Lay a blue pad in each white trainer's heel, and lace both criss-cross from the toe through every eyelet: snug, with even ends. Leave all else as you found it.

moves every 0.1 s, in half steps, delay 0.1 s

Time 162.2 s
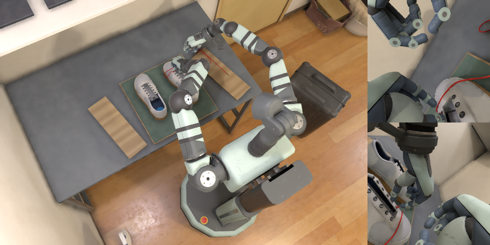C569 R530835466472595488409470473000t515531590i516548592m506536563r492534556e616786431 L518845449485599499552507415005t512474605i513448606m505463563r492467556e517773370

L504510498491512508500
L506514499488516511500
L504516501487518513500
L503516500487516513500
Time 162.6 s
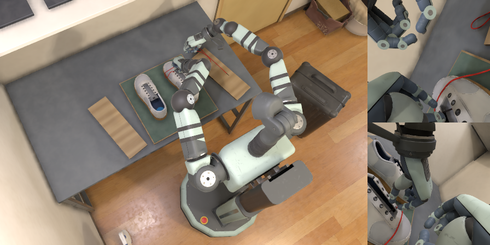C569 R530835466472595488409470473000t515531590i516548592m506536563r492534556e616786431 L518847449479598495545505411002t512472605i513450606m505463563r492467556e520774371

L498514499492510509500
L497514497496506505500
L495514496
L497514495
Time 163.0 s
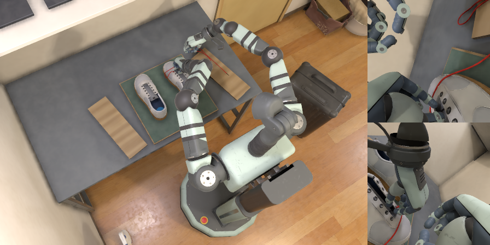C569 R530835466472595488409470473000t515531590i516548592m506536563r492534556e616786431 L518850450472595490537502407002t512472605i513450606m505463563r492467556e522776373

L495514493
L497512495
hold
L498502496t500499499
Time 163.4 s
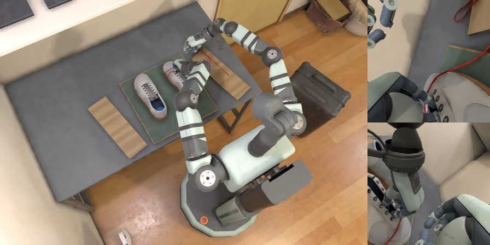C569 R530835466472595488409470473000t515531590i516548592m506536563r492534556e616786431 L517853449472595490537501407002t512472605i513450606m505463563r492467556e522778373

hold
hold
L495500496t501500500
L494500495
hold
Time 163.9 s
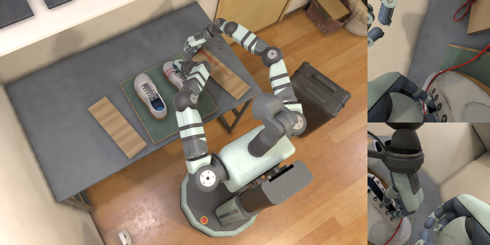C569 R530835466472595488409470473000t515531590i516548592m506536563r492534556e616786431 L517854449472595490537501407001t513471604i513450606m505463563r492467556e522778373

hold
hold
hold
hold
hold
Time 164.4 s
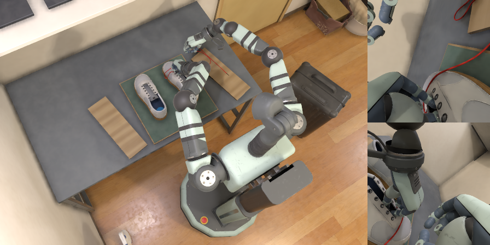C569 R530835466472595488409470473000t515531590i516548592m506536563r492534556e616786431 L517853449472595490537501407001t513471604i513450606m505463563r492467556e521778373

hold
Lt500501501
Lt500500501i501502500
Lt500497500i501506500
Lt500495500
Lt500494500i500506499
Lt500495500i501507498
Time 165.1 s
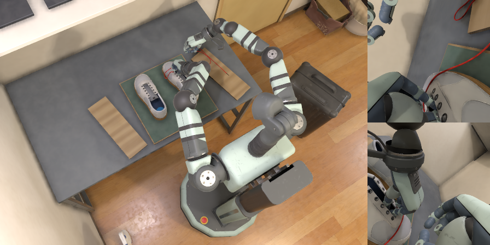C569 R530835466472595488409470473000t515531590i516548592m506536563r492534556e616786431 L517853449472595490537501407000t512469605i514454606m505463563r492467556e521778373

Lt501493500i501507498
Lt501492499
Li500503499
Lt502488497i502509497m500500498r500499498
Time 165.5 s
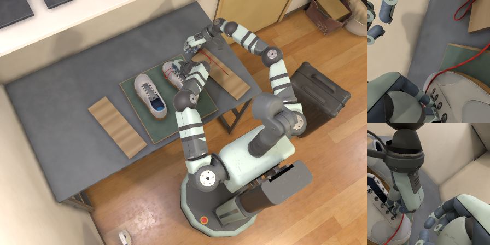C569 R530835466472595488409470473000t515531590i516548592m506536563r492534556e616786431 L517853449472595490537501407000t511467606i514457606m505463563r492467556e521778373

Lm500500497r500500497
L500498497503498497500e492510501
L501494498506494492500m501500497r500500498
L503490497511488486500i500506498r500500498
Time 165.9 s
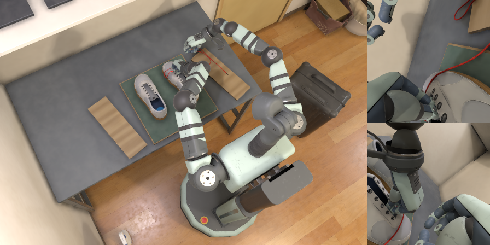C569 R530835466472595488409470473000t515531590i516548592m506536563r492534556e616786431 L517853449473596491537501407000t510465606i516459605m505463561r492466553e520778373

L504486495515486482500m500500497
L503478497515486482500i500506498r500499498
L497470497514486483500r500499499
L495464496513488485500
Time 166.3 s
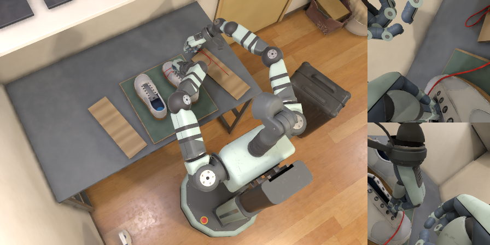C569 R530835466472595488409470473000t515531590i516548592m506536563r492534556e616785431 L518851449484599497546505411000t509464605i515459605m505463558r492466551e515777371

L494462495511490486500
L494466495509492489500
L495470496508492491500t504499499i499499500m500501500r500500501
L498482496m500501502r500501503
